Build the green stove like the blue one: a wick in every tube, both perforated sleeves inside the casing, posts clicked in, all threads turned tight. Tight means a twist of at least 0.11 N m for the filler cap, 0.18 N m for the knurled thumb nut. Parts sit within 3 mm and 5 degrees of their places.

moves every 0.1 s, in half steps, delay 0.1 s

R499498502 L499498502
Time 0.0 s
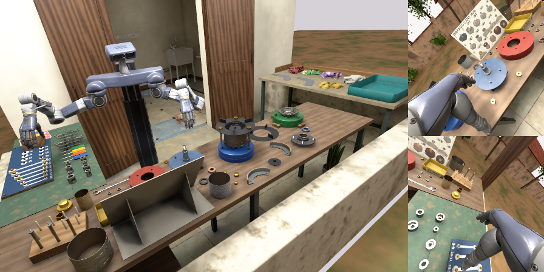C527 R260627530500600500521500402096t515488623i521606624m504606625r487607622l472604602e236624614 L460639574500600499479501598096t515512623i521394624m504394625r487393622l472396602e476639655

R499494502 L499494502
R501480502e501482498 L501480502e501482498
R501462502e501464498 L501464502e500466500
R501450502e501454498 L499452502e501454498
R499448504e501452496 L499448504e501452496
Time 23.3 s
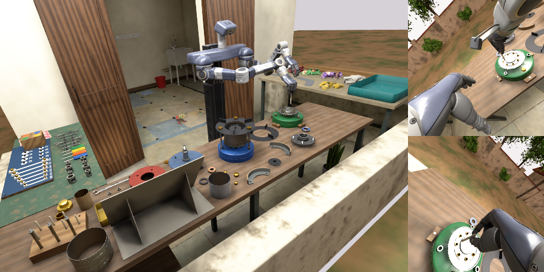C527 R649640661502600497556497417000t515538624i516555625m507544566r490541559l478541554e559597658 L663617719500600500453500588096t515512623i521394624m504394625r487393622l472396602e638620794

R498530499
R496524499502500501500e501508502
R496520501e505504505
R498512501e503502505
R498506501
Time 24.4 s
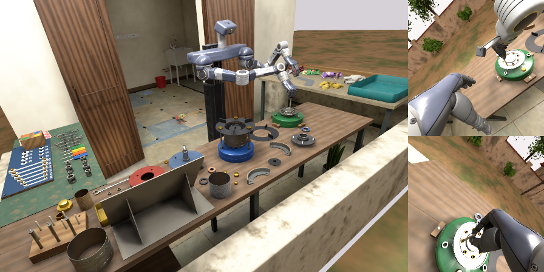C527 R649648661500600501556501417000t516538624i516555625m507544566r490541559l478541554e559599658 L663617719500600500453500588096t515512623i521394624m504394625r487393622l472396602e638620794

R496516499
R496534499
R496548499
R498550499
R496546499
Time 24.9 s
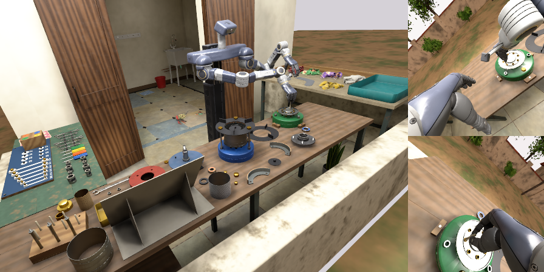C527 R649657660500600501556501417000t515538624i516555625m507544566r490541559l478541554e558604659 L663617719500600500453500588096t515512623i521394624m504394625r487393622l472396602e638620794

R496540501i501495499
R498526501
hold
R498500499
hold
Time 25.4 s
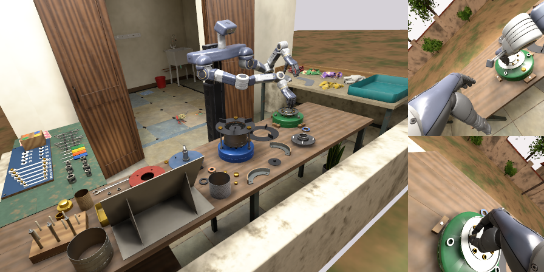C527 R649663660500600501556501417000t515538624i516555625m507544566r490541559l478541554e558607659 L663617719500600500453500588096t515512623i521394624m504394625r487393622l472396602e638620794

hold
hold
Rt501503499i500497499
Rt499500500i500499500
Rt500499500i500502500
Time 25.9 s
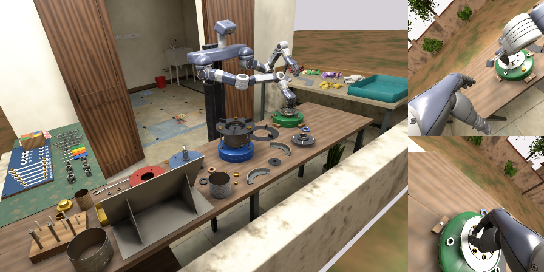C527 R649663660500600501556501417000t515537624i516556626m507544566r490541559l478541554e558607659 L663617719500600500453500588096t515512623i521394624m504394625r487393622l472396602e638620794

Rt500497500i500503500
Rt500496500i499504500
Rt500494500i499507500m500500502r500500502l500500501
Rm500501503l501499503
Rm500501504l501499504
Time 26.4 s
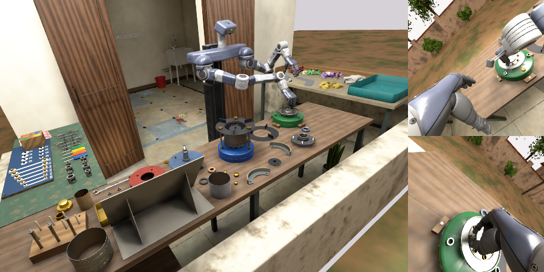C527 R649663660500600501556501417008t515531625i515563625m507544568r490541561l478540555e558607659 L663617719500600500453500588096t515512623i521394624m504394625r487393622l472396602e638620794

Rm499501503r500500502l501499503
Rl500500502
Rm500500502r500500502l500500502
Rm500500502r500500502
Rm500500502
Rr500499501
Rm500499501r500499501
R498490501m500499501
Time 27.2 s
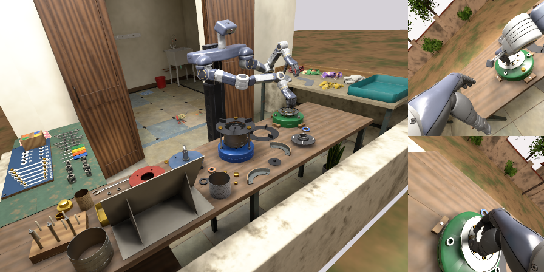C527 R649663660500600501556501417010t515530625i515564626m506544573r490541565l479539560e558607659 L663617719500600500453500588096t515512623i521394624m504394625r487393622l472396602e638620794

R498474501r500500501
R492450500m500500501e504474493
R487424494e498460483
R478406488e492456475
R473396485e490454475
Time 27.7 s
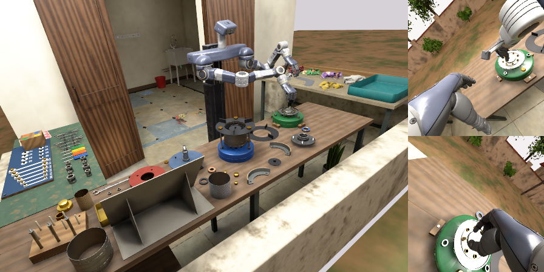C527 R647648659500600501555501417009t515530625i515564626m506544574r490541566l479539560e557600655 L663617719500600500453500588096t515512623i521394624m504394625r487393622l472396602e638620794

R457408476e477458461
R436430462
R433448457
R449450468
R469460484
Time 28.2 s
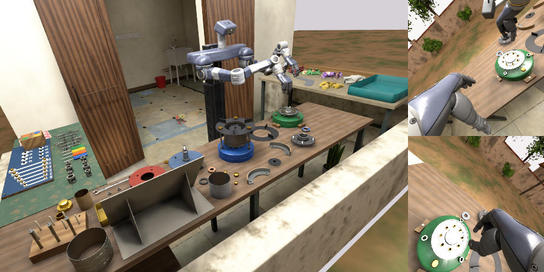C527 R634629650500600501555500417009t515530625i515564626m506544574r490541566l479539560e547592642 L663617718500600500453500588096t515512623i521394624m504394625r487393622l472396602e638620794

R487480494
hold
hold
L496498499
R496498501
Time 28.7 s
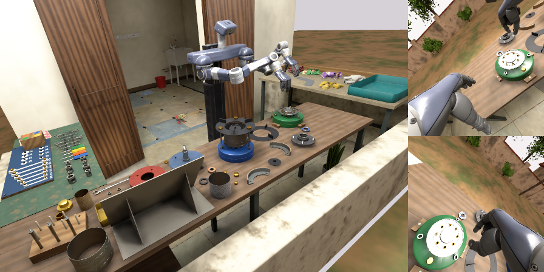C527 R633626649500600501556501417009t515530625i515564626m506544574r490541566l479539560e546591641 L664617719500600500453500588096t515512623i521394624m504394625r487393622l472396602e638620794

hold
B500499500
B501494500
B503488500
R495498497500500500500 B504482500
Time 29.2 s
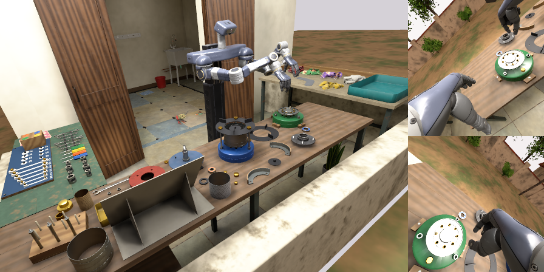C527 R631626649500600500556501417009t515530625i515564626m506544574r490541566l479539560e544591639 L662617717500600500453500588096t515512623i521394624m504394625r487393622l472396602e636620792

B505476500
B507469500
B508464500
B509459499
B510454499
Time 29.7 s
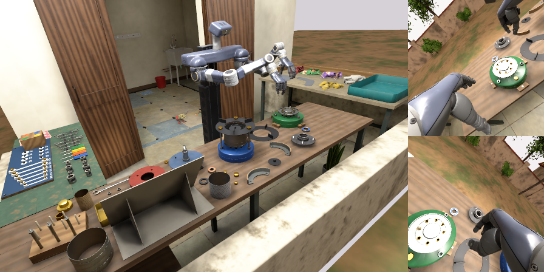C527 R619626635499600501555501417009t515530625i515564626m506544574r490541566l479539560e532591627 L649617704500600500453500588096t515512623i521394624m504394625r487393622l472396602e624620779

B512449500
B512445500
B513442500
B514438499
B515435499
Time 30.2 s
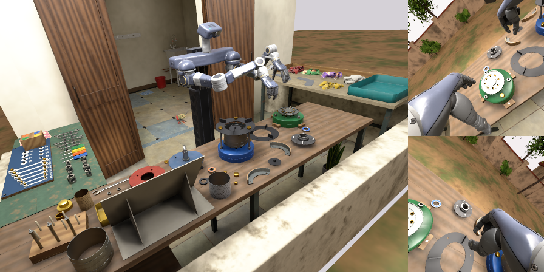C527 R597626612499600501555501417009t515530625i515564626m506544574r490541566l479539560e510591604 L628617681500600500453500588096t515512623i521394624m504394625r487393622l472396602e602620757

B515433500
B515431500
B515429499
B516429499
B516429500
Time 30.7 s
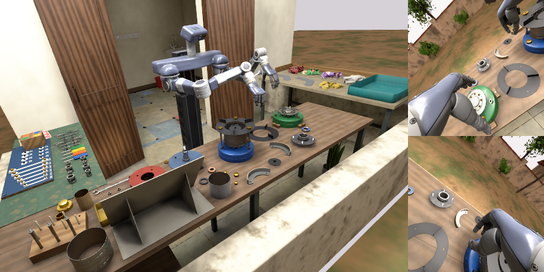C527 R569626584500600501555501417009t515530625i515564626m506544574r490541566l479539560e483591577 L600617653500600500453500588096t515512623i521394624m504394625r487393622l472396602e575620729

B516429500
R498500501 B516430499
B515431499
B515433500
B514436500
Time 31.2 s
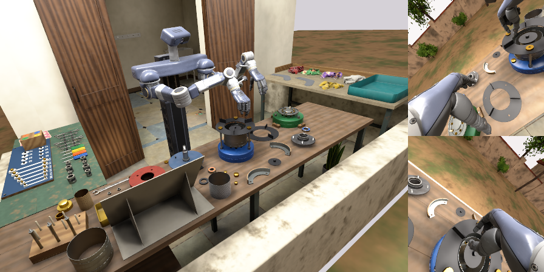C527 R542626556500600501555501417009t515530625i515564626m506544574r490541566l479539560e455591549 L573617625500600500453500588096t515512623i521394624m504394625r487393622l472396602e548620701

B514439500
B513442500
B512446500
B511450499
B510455499
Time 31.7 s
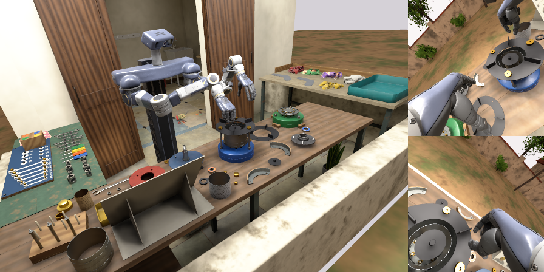C527 R519626534500600501555501416009t515530625i515564626m506544574r490541566l479539560e433591526 L551617602500600500453500588096t515512623i521394624m504394625r487393622l472396602e526621678

B509460500
B507466500
B506472500
B505477500
B504483500
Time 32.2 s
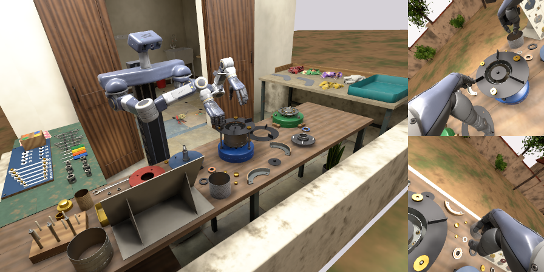C527 R507626521500600501555501416009t515530625i515564626m506544574r490541566l479539560e420591513 L538617590500600500453500588096t515512623i521394624m504394625r487393622l472396602e513621665

B503489500
hold
hold
hold
hold
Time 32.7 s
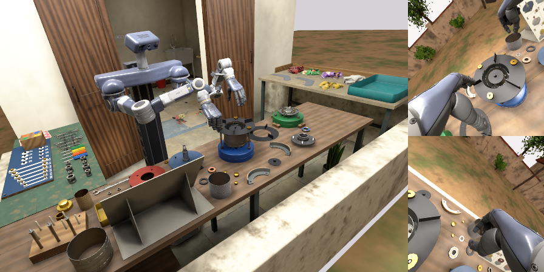C527 R505626519499600501555501416009t515530625i515564626m506544574r490541566l479539560e418591511 L536617588500600500453500588096t515512623i521394624m504394625r487393622l472396602e511621663

hold
hold
hold
hold
hold
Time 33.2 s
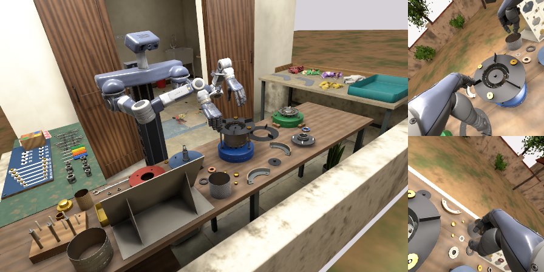C527 R505626519500600501555501416009t515530625i515564626m506544574r490541566l479539560e418591511 L536617587500600500453500588096t515512623i521394624m504394625r487393622l472396602e511620663

R470504488500498500500
R440510469500494500500
R414514456500492500500
R403516451500492500500e408518440
R399516450500492500500
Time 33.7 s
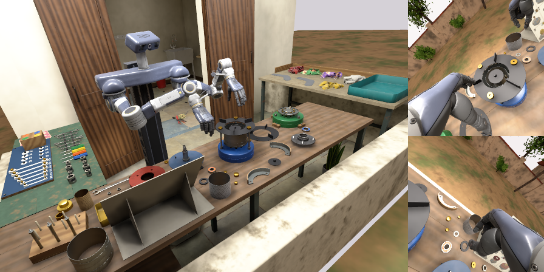C527 R489629510500600500559500419009t515530625i515564626m506544574r490541566l479539560e403596500 L536617587500600500453500588096t515512623i521394624m504394625r487393622l472396602e511621663

R401516451500492500500 L498498501
R401516451500492500500e389524464
R399518450502492501500e386526476
R399516450502490501500e386526486
R399514450500490500500e385524496
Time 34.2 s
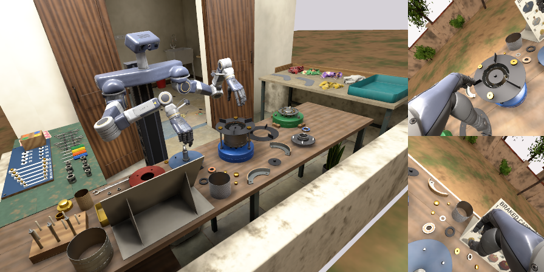C527 R462634496500600501565500424009t515530625i515564626m506544574r490541566l479539560e372603491 L536617587500600500453500588096t515512623i521394624m504394625r487393622l472396602e511620663

R400510448499492502500e387524505
R400506448499492502500e386524515
R399504450500492500500e392520525
R399502450500492500500e394520534
R400500448500490500500e404518541
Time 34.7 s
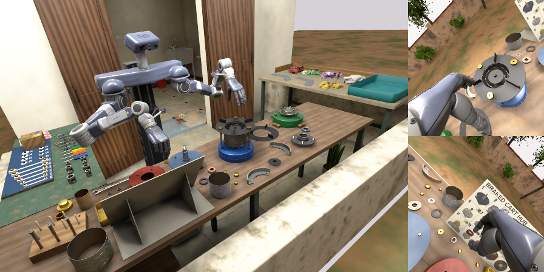C527 R436636482500600500571500430009t515530625i515564626m506544574r490541566l479539560e341609496 L536617587500600500453500588096t515512623i521394624m504394625r487393622l472396602e511621663

R400498448500490500500e409518546
R397498450500492500500e418516551
R397500450500492500500e430516552
R400500448500492500500e443516549
R400500448500490500500e453512545
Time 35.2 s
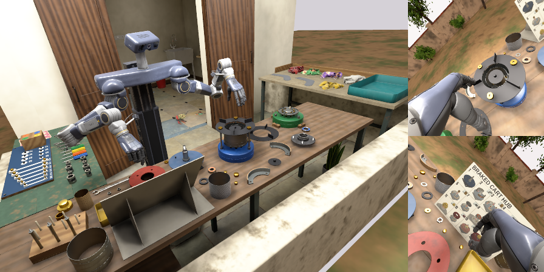C527 R408636468500600500577500436009t515530625i515564626m506544574r490541566l479539560e320614510 L536617587500600500453500588096t515512623i521394624m504394625r487393622l472396602e511620663

R401502451499490502500e460510541
R401504451499492502500e467510537
R401512451500492500500e475512533
R401518451500490500500e480512528
R403526451499490502500e489512520
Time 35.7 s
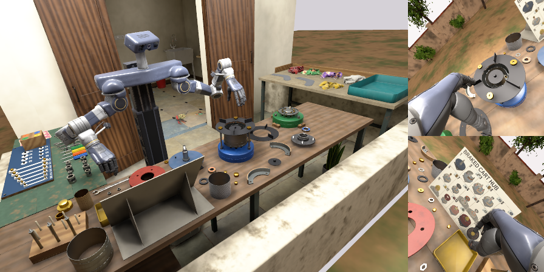C527 R382639454500600501582500443009t515530625i515564626m506544574r490541566l479539560e311617520 L536617587500600500453500588096t515512623i521394624m504394625r487393622l472396602e511621663

R405532452499490502500e492508514
R407538452498492499500e495506509
R407540454498492499500
R407540454500490500500
R409540455499490502500
